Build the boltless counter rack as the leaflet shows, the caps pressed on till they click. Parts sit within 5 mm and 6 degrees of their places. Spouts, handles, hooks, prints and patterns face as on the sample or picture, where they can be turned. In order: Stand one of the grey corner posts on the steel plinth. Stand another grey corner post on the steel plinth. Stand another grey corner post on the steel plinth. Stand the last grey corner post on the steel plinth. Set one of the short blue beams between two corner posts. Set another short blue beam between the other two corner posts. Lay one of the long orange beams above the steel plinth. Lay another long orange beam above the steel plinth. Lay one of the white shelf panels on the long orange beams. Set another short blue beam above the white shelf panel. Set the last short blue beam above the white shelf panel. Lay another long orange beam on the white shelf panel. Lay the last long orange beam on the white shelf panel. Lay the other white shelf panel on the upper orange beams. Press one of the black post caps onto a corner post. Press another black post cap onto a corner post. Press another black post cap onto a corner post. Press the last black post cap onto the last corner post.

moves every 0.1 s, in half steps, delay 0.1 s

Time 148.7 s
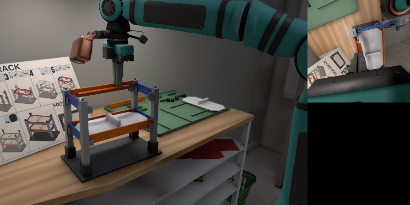C519 R475561455500600500561500421003

hold
hold
hold
R503498500500500500511
hold
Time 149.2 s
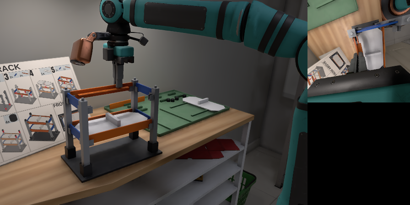C519 R475561455500600500561500421004

hold
R501498499
R501490499
R501474499
R503462508
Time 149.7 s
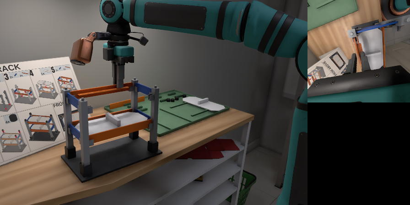C519 R475560455500600500561500421014

R506460528
R507476561
R509498596
R512524627500500500506
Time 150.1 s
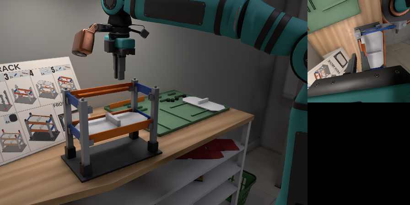C519 R475556463500600500561500421014

R514544648
R515556658
R514564663501498501500
R515568664503496503500
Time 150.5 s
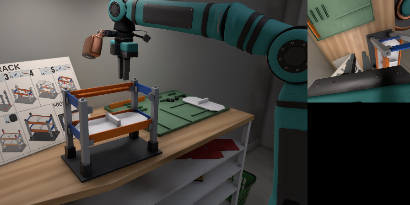C519 R477564487499600499561500421020

R515570664506494506500
R515572661507492504500
R515572661509490506500
R514574660510490504500
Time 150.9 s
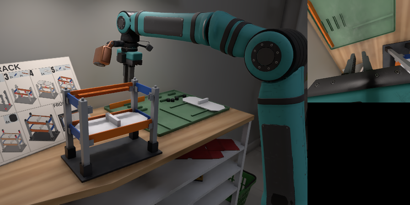C519 R479576514497600501564503424020

R515574661510490504500
R516576660
R518576658
R518576653504498501500
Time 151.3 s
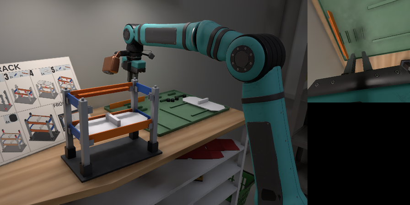C519 R481588540495600504567507426020

R518572644
R516564620
R515556588
R510542555
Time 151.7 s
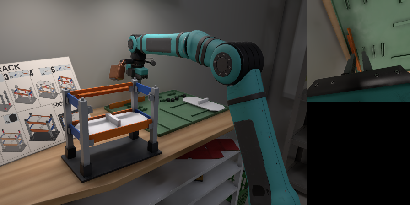C519 R484599561494600505568508427020

R507526527
R506512511
R503504503
hold
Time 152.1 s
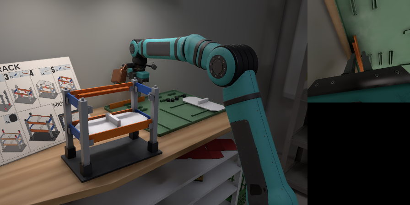C519 R485603565494600506568508427020

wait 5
R501496496
hold
hold
R500506497
R500516497
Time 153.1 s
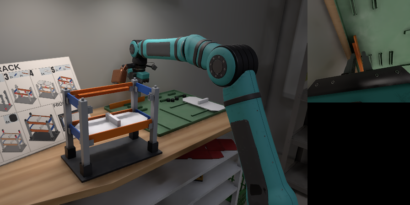C519 R485604565494600506568508427020

R500522497
R503522497
R503516497
hold
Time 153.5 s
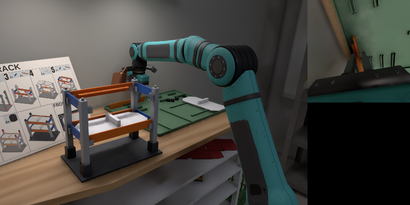C519 R485608565494600506568508427020

hold
R500498497500500500480
hold
hold
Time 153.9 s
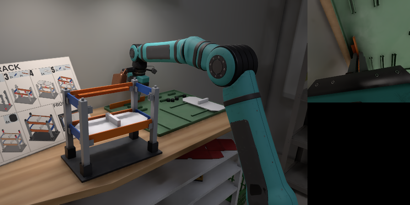C519 R485608564494600506568508427003

hold
R501494499
R501482499
R501462496
R500434480
R501408459
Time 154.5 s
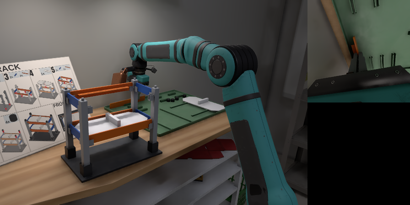C519 R485605564494600506568508427003

R504390428
R507380402
R509382380499500499500
R511388367
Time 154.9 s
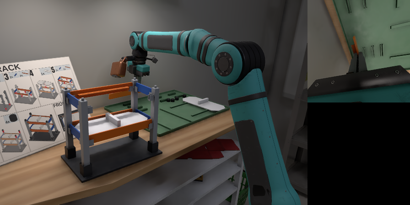C519 R485589553494600506568508427003

R515396360496502499500
R515402357
R516406353496504499500
R518412349496502499500
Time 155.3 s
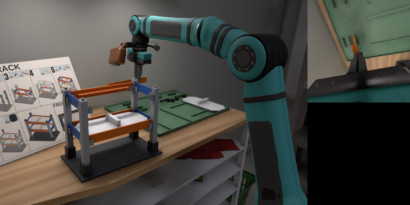C519 R487572532495600505567507426003

R518416346496502499500
R520420343496502499500
R519424341496504499500
R519430339
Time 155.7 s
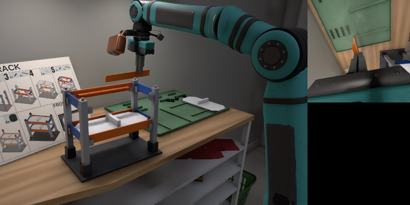C519 R490559507496600503566505425003

R519434339496502499500
R520440337496502499500
R520444334497502497500
R519452333496502496500
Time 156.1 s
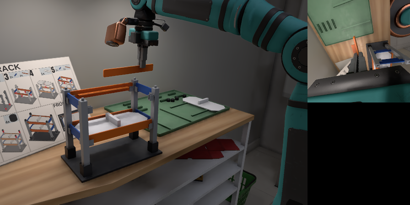C519 R493549482497600502565503424003

R517458329497502497500
R517470329497502497500
R515484329
R513502333497502500500
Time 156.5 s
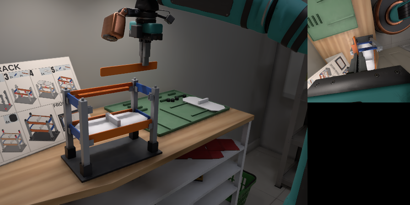C519 R496543455499600501564501423003

R506528351497502500500
R502550376
R500560412
R497558446
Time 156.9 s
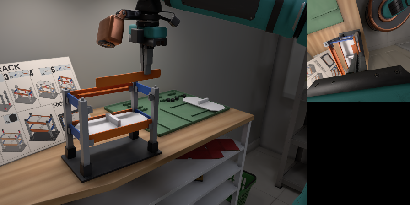C519 R497548431500600501563501423003

R498542473
R497528489
hold
hold
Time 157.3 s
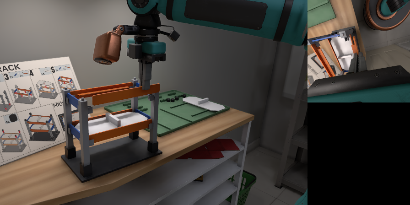C519 R496555427500600500563500423003

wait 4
R503498500
hold
R504498501
hold
R503498500
